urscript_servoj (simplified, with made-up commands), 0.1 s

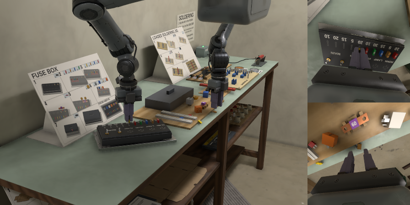R joints 45 66 -117 123 -29 -47 -42, 142 -287 43, 0 0 -100, -26 -97 0, 30. L joints 78 24 -126 102 -51 -19 -59, 352 131 78, 0 0 -100, -71 -71 0, 5. Torso joints 631. Base. Camera -436 1377 649, 45 -83 -33, -88 -48 1
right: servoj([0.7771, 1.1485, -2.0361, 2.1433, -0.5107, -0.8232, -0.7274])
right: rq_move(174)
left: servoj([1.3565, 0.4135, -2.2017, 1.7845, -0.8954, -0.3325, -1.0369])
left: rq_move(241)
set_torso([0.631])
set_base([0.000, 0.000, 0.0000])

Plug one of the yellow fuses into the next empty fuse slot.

right: servoj([0.7728, 1.1432, -2.0368, 2.1338, -0.5032, -0.8202, -0.7327])
left: servoj([1.3555, 0.4054, -2.2035, 1.7859, -0.9032, -0.3465, -1.0249])
left: rq_move(255)
